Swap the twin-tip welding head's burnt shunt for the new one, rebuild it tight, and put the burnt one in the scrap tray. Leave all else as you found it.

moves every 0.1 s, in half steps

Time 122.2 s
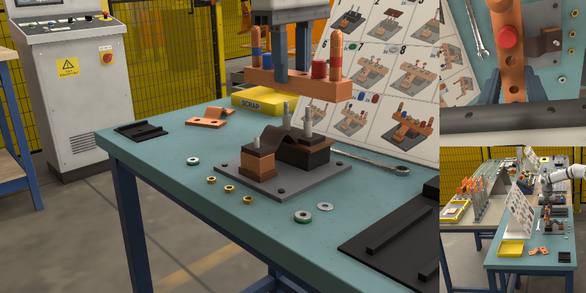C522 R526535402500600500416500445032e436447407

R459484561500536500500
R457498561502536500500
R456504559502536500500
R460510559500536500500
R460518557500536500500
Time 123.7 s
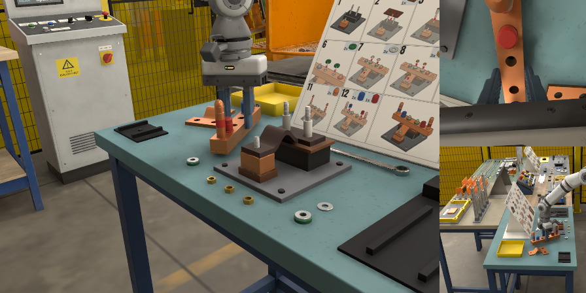C522 R505563434500600500407500537032e434446422

R498500498500500500500
hold
hold
R498504498500500500510
hold
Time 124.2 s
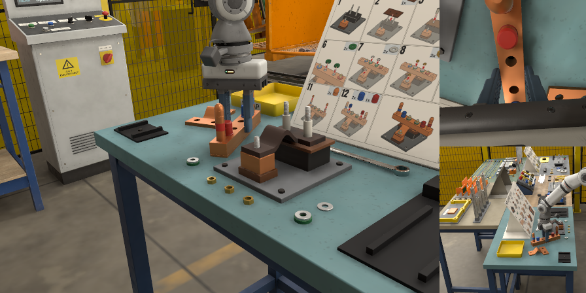C522 R505565434500600500407500538032e435447422

hold
R500502500
R498496500
R498482500
R500464498500502500500
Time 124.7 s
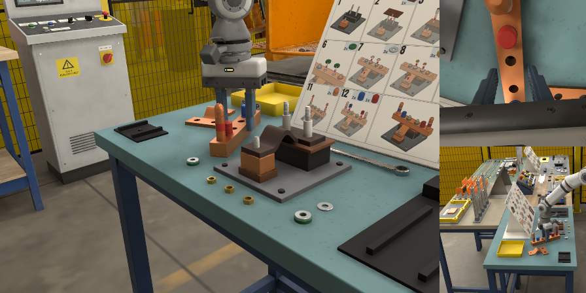C522 R505563434500600500407500538042e434446422

R499444494500508500500
R500432484500514500508
R502424459500522500500
R508424430500528500500
R516438407500532500500
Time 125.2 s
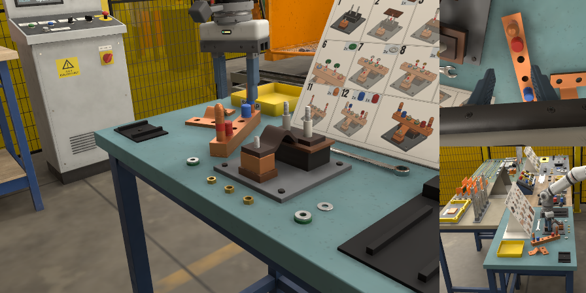C522 R506546424500600500415500553050e427439417

R525458397500532500500
R541478395500532500500
R549494397500532500500
R555512411498530500500
R552528427498528500500
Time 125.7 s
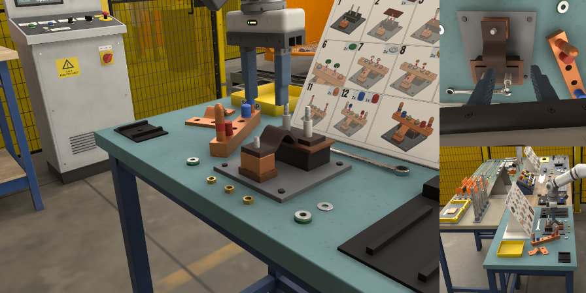C522 R516542401500600501432500573050e432443406

R536538456500520500500
R515536480500510500500
R504520497
R500508502
hold
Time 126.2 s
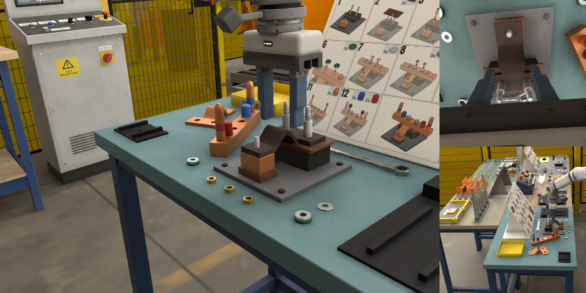C522 R521549395500600500439500579050e438449403

hold
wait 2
R500518500
R502534500
R502538500
R502524500
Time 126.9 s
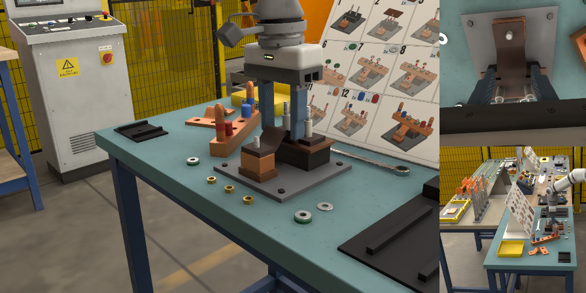C522 R521555395500600500439500579050e440451403

R498512500
hold
hold
R500498500500500500460
R500498500500500500460
R500500500500500500460
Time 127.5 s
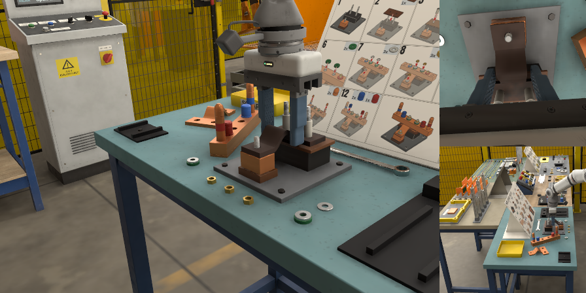C522 R521556395500600500439500579046e440452403

R500500500500500500460
R500500500500500500462
hold
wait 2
R500484500
R500470500
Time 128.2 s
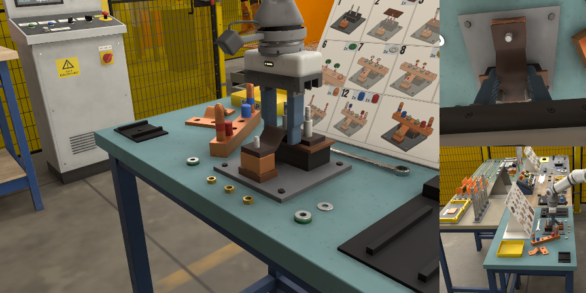C522 R521556395500600500439500579038e440452403

R500456500
R498456500
R500456498
R500454500
R498452500
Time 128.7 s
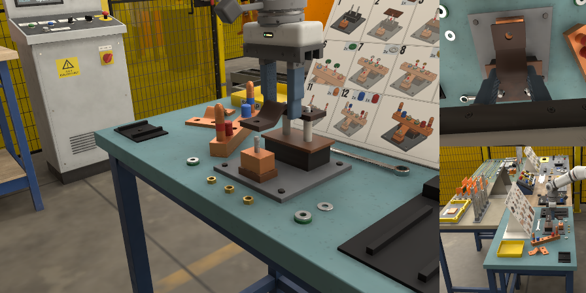C522 R521545395500600500438500579038e437448403

R495454507
R484454525
R469454549
R450464570
R437478580
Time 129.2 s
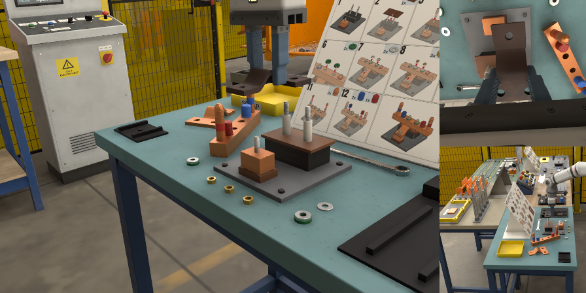C522 R515535404500600500439500579038e429441407

R429496579
R423508576
R417522567
R416532559
R419546551
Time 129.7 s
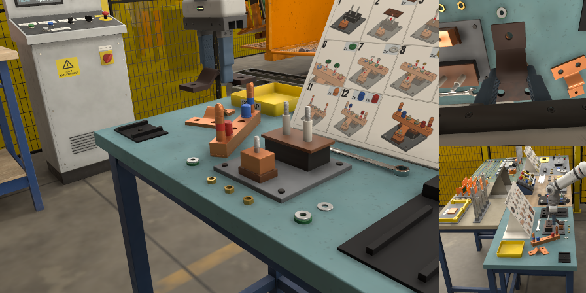C522 R498537421500600500439500579038e416432415

R421558542
R430572533
R443580523
R460584514
R477580508
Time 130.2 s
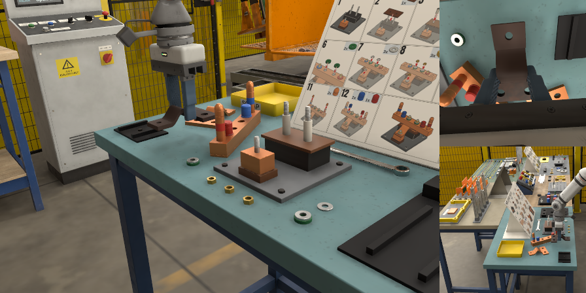C522 R480558430500600500439500579038e416432419

R488562504
R496540501
R498518500
hold
R500500500
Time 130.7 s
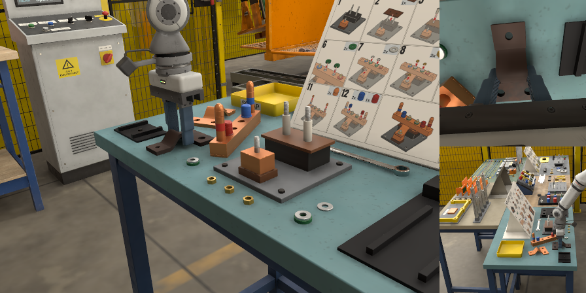C522 R478567430500600500439500579038e421436420

hold
R500502500500500500512
hold
hold
hold
R500498500
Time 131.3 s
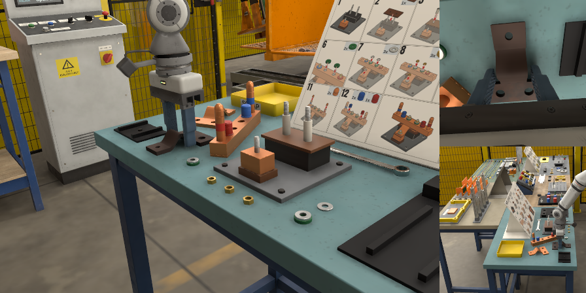C522 R478568430500600500439500579050e422436420

R500484500
R500470500500504500500
R503462508500526498500
R507466519500552500508
R515474534502578500500
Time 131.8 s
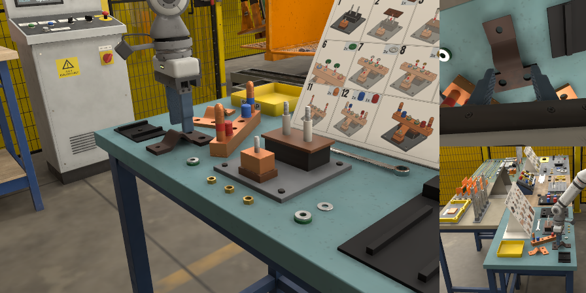C522 R479560433500600500460500591054e418433420

R518482542502598500500
R519488548500608500500
R520492550500610500500
R522494549502610500500
R519494548502612500500
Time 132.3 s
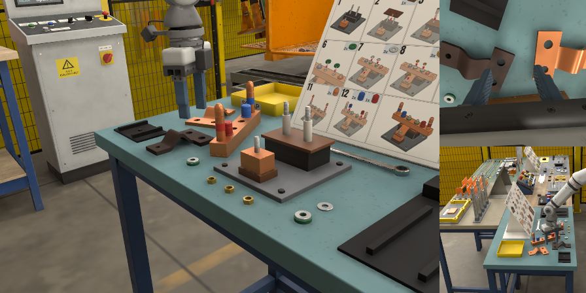C522 R484558445500600500551500586058e419435425

R519494548502612500500
R520494550502610500500
R521496547502610500500
R521498547502610500500
R520498550500610500500
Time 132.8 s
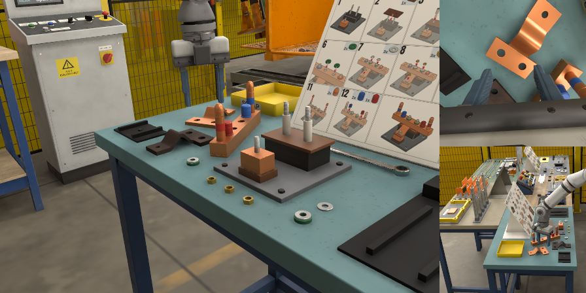C522 R490557457500600500600500506058e422438431

R519500548500608500500
R516508538502588500500
R512516525502564498500
R506512511500534498500
R501504506500514500500
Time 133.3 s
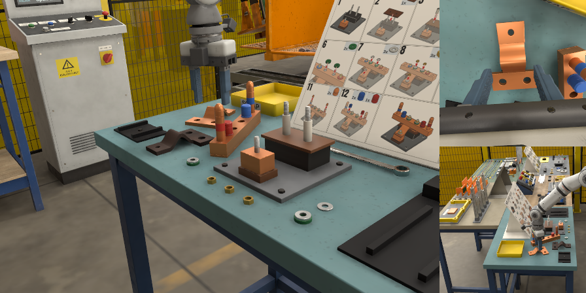C522 R493559465500600500586500450058e425442436

hold
hold
R501514496500498500492
R501528496
R501532496
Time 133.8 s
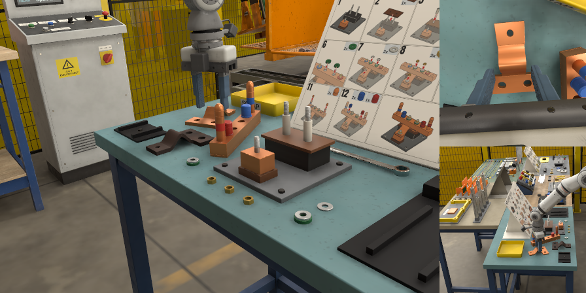C522 R493563464500600500586500449050e427443436

R500526500
R500522500
R500520500
R500512500
hold
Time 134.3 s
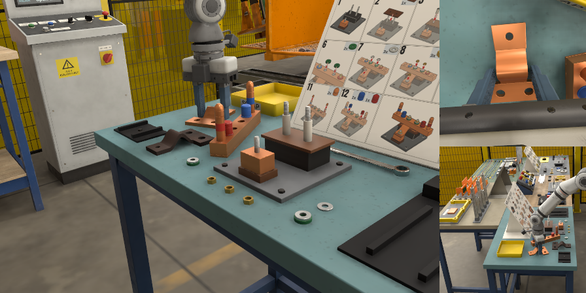C522 R493568464500600500586500450050e429446437

hold
R500498500500500500460
R500500500500500500460
R500500500500500500460
R500500500500500500462
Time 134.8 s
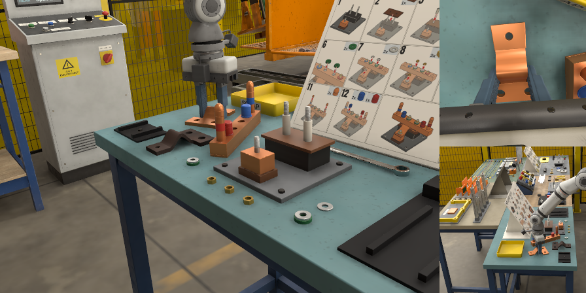C522 R493567464500600500586500449038e429446437

hold
hold
R500478498500488500500
R503454493500472500500
R509426476500442498500
R516414457500418500500
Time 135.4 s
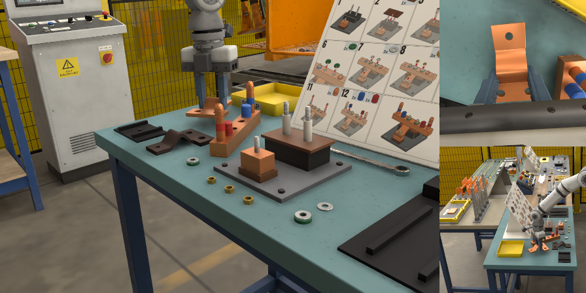C522 R493560462500600500595500468038e426442435

R527416435500404500500
R532428420498398500500
R537444407498396500500
R538456403498396500500
R541466399498396500500
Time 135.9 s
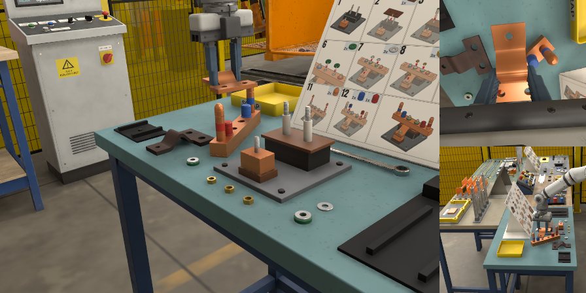C522 R502543442500600500584500554038e423437424

R541472397498396500500
R543478396498396500500
R543482396498396500500
R543488394498396500500
R541492395500396500500
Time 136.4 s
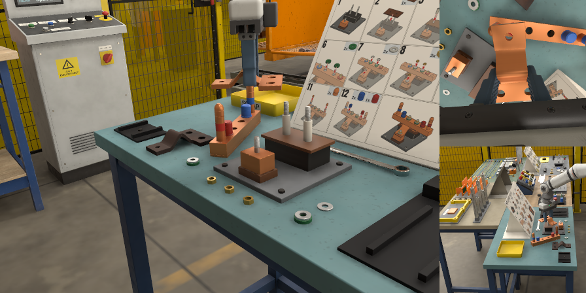C522 R513538416500600500508500600038e428440412

R539500399500400500500
R537504407498408498500
R528512431498428498500
R518514457498452500500
R507510481500476500500
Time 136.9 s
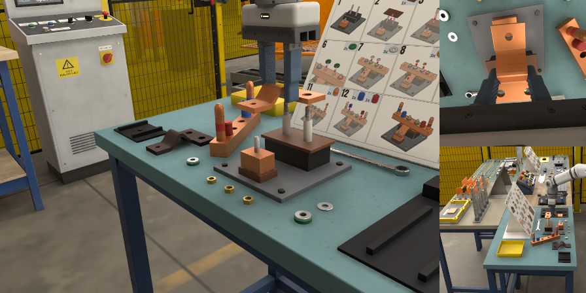C522 R521541395500600500441500581038e435446403

hold
hold
hold
hold
hold
R498508500
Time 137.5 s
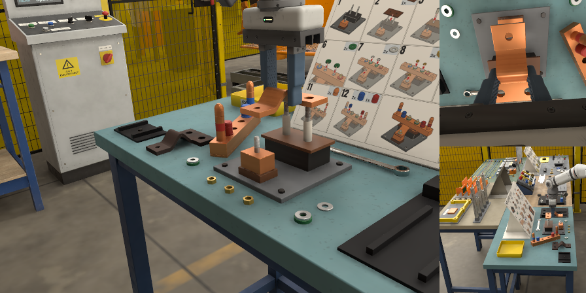C522 R521541395500600500439500579038e435447403

R498518500
R498524500
R500520500
R500520502
R498520502
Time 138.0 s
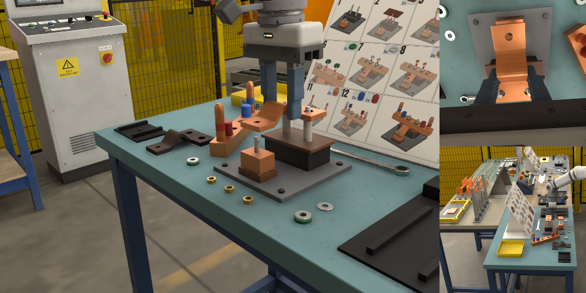C522 R521547395500600500439500579038e437449403

R498512500
hold
hold
hold
hold
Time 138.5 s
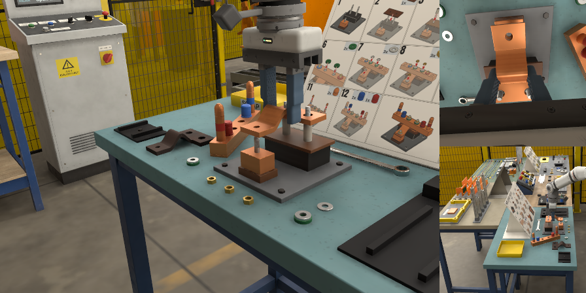C522 R521548395500600501439499579038e437449403

R498502500
hold
R498502498
hold
R496502499
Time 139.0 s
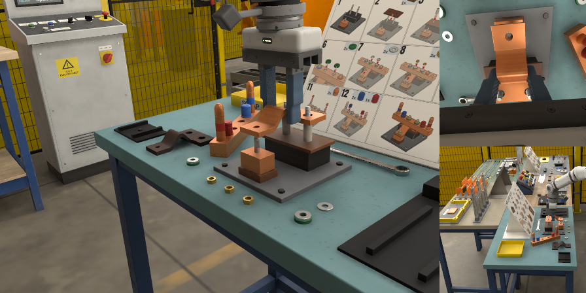C522 R521548395501600501439499579038e437449403

hold
hold
hold
hold
R502500500
